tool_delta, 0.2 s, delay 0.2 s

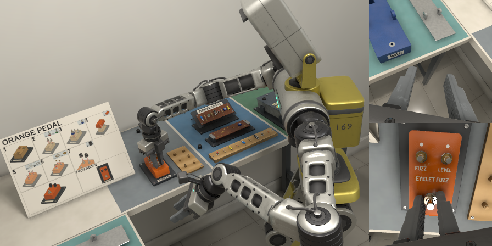R -228 922 1203, 0 100 0, 72 0 70, 17. L -135 820 830, -72 68 14, 19 0 98, 39. Base. Camera 982, -7 53 84, 99 14 0

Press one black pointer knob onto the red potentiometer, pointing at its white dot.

R500501500500500499515 L500500500 B500500500
